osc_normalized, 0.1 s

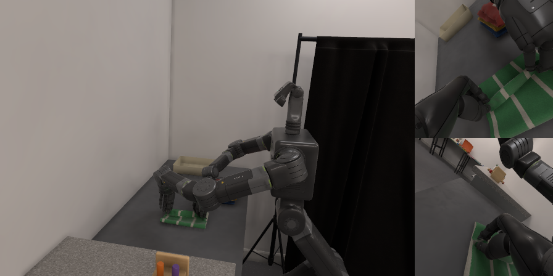R 368 7 31, 3 25 -97, 8 97 25, 0, tips 17 37 124, 22 53 126, 7 52 127, -13 49 123, -28 50 110. L 543 13 32, -1 20 -98, -4 98 20, 0, tips 15 -36 125, 21 -51 126, 2 -50 125, -12 -48 122, -28 -50 110. Base. Camera 178 1270 760, 15 -96 -26, -98 -17 6

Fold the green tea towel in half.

[0.000, -0.011, 0.000, -0.013, 0.001, 0.000, 0.37, -0.007, -0.125, 0.012, -0.004, 0.101, -0.006, 0.008, 0.079, 0.000, 0.000, 0.084, -0.005, 0.016, 0.083, -0.011, 0.000, -0.005, -0.001, -0.014, 0.001, 0.000, 0.37, -0.007, 0.135, 0.018, -0.004, -0.099, 0.001, 0.002, -0.091, 0.000, -0.001, -0.071, -0.005, 0.016, -0.082, -0.005, 0.000, 0.000, 0.000]
